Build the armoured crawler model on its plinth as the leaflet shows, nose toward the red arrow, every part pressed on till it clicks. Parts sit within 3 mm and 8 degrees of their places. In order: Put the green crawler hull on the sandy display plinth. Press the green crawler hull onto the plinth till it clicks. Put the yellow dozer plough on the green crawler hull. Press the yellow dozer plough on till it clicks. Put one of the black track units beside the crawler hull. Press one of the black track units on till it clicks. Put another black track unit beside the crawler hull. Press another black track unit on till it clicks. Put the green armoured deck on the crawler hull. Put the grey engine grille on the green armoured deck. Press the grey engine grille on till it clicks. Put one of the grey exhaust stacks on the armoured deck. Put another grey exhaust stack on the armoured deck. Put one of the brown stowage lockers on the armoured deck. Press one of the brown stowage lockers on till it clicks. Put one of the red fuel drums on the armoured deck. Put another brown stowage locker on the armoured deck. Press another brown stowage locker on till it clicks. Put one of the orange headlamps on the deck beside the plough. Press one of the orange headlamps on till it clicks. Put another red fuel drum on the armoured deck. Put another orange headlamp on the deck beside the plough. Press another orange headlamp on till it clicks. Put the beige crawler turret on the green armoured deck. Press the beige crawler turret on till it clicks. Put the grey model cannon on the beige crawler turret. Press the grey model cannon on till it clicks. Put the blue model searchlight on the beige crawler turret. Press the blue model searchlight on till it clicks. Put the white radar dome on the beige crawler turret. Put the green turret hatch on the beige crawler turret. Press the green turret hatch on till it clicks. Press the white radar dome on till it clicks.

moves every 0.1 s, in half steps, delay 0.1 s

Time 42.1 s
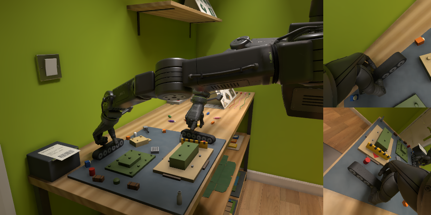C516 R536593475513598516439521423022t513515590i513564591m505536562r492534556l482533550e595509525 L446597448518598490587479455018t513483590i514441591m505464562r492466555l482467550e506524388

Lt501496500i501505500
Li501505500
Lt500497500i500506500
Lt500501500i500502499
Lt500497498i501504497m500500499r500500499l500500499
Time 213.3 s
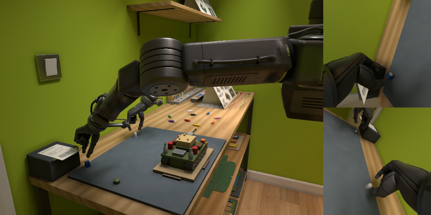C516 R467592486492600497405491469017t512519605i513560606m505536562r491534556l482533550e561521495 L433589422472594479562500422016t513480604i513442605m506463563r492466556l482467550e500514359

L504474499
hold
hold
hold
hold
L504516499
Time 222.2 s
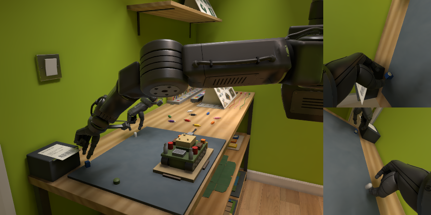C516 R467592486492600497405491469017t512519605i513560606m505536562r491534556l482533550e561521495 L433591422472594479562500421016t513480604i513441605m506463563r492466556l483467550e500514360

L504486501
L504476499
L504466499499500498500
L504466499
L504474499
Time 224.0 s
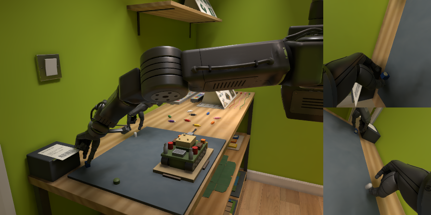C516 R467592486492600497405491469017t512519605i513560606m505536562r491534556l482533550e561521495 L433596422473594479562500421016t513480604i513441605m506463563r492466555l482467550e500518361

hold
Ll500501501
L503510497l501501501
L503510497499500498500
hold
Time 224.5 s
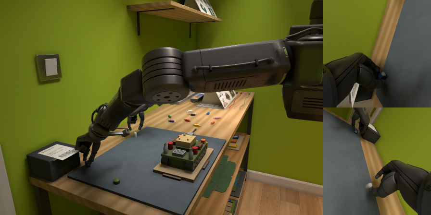C516 R467592486492600497405491469017t512519605i513560606m505536562r491534556l482533550e561522495 L433597422472594479562501421016t513481604i513441605m506463563r492466556l482467550e500518362

hold
hold
L503496497
L504480499500500500500
L504466499
L504456499
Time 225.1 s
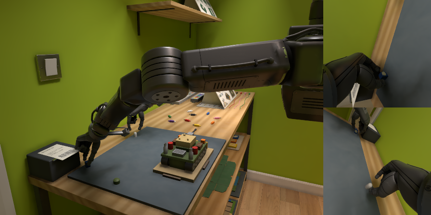C516 R467593486492600497405491469017t512519605i513560606m505536562r491534556l482533550e560522495 L433596422472594479562500421016t513481604i513441605m506463563r492466556l482468550e500518362

L506462498
hold
hold
hold
hold
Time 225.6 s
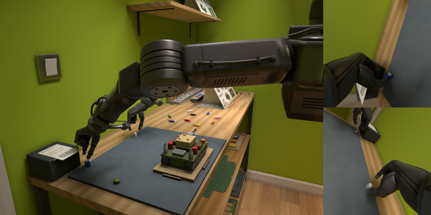C516 R467592486492600497405491469017t512519605i513560606m505536562r491534556l482533550e561521495 L433591422472594479562501421016t513481604i513441605m506463563r492466556l483468550e500515360

hold
L504486499
L504474499
L504466499499500498500
L504466499
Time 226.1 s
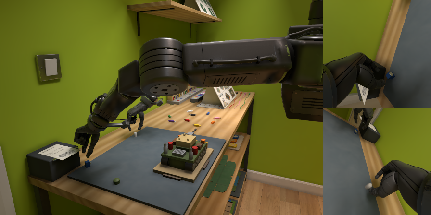C516 R467592486492600497405491469017t512519605i513560606m505536562r491534556l482533550e561521495 L433589422472594479562501421016t513481604i513441605m506463563r492466556l483468550e500514359

L504474499
hold
hold
hold
hold
L504516501
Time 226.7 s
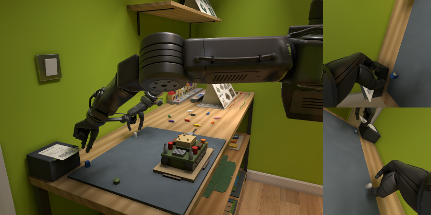C516 R467592486492600497405491469017t512519605i513560606m505536562r491534556l482533550e561521495 L433585422473594479562500421016t513481604i513441605m506463563r492466556l483468550e500511358

L504536501
L504556501
L502564499e502540527
L504558499e501538525
L504544499e503526522
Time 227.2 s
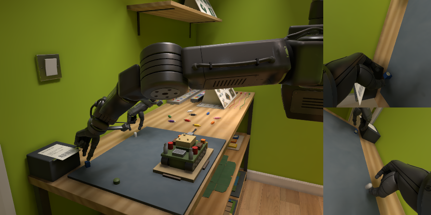C516 R467592486492600497405491469017t512519605i513560606m505536562r491534556l482533550e561521495 L433594422473594478562500421016t513480604i513441605m506463563r492466556l483468550e500516360

L504526499
hold
Ll500499500
L503510497
hold
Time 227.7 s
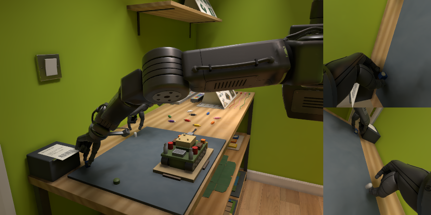C516 R467592486492600497405491469017t512519605i513560606m505536562r491534556l482533550e561522495 L433597422472594478562500421016t513481604i513441605m506463563r492466556l482467549e500518363

L503510497501500497500l501500501
hold
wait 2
L503494497499500498500
L504480499500500500500l502500501
L504466499l502500501
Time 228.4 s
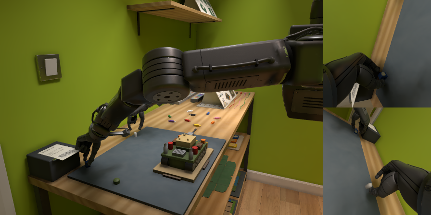C516 R467592486492600497405491469017t512519605i513560606m505536562r491534556l482533550e560522495 L433597422472594478562500421016t513481604i513441605m506463563r492466556l482467550e500518362

L504456501
L506462498l500499500
Ll499500500
hold
hold
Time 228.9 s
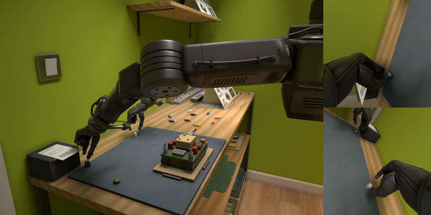C516 R467592486492600497405491469017t512519605i513560606m505536562r491534556l482533550e561521495 L433591422472594479562501421016t513481604i513441605m506463563r492466556l482467550e500515360

hold
L504486499
L504476499
L504466499499500498500
L504466499
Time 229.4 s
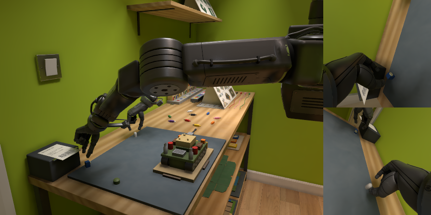C516 R467592486492600497405491469017t512519605i513560606m505536562r491534556l482533550e561521495 L433589422472594479562501421016t513481604i513441605m506463563r492466556l482467551e500514359

L504474499
L504484499
hold
hold
hold
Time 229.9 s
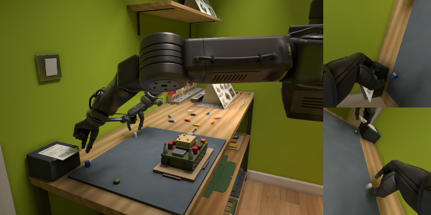C516 R467592486492600497405491469017t512519605i513560606m505536562r491534556l482533550e561521495 L433585422473594479562500421016t513481604i513441605m506463563r492466556l482467551e500511358

L504516501
L504536501500498500500
L504556501e500532527
L502564499
L504558501
L504544501
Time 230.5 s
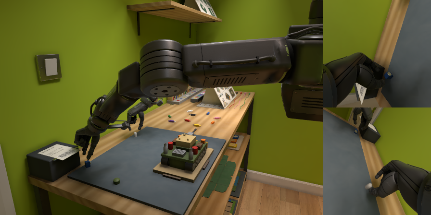C516 R467592486492600497405491469017t512519605i513560606m505536562r491534556l482533550e561521495 L433592422473594478562500422016t513480604i513441605m506463563r492466556l482467551e500515361

L503526497
hold
Ll501500500
L503510497
hold
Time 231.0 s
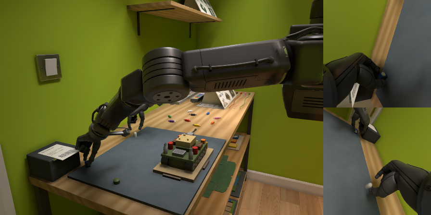C516 R467592486492600497405491469017t512519605i513560606m505536562r491534556l482533550e561522495 L433597422472594478562500422016t513481604i513441605m506463563r492466556l481467550e500518363

L503510497501500497500
hold
hold
Ll502500501
L503502497
L504488499500500500500
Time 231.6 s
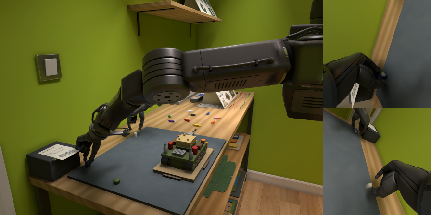C516 R467592486492600497405491469017t512519605i513560606m505536562r491534556l482533550e560522495 L433597422472594479562501422016t513481604i513441605m506463563r492466556l482468550e500519363

L504472499l502499501
L504458499
L506458500l500499500
L506470500l499500500
hold
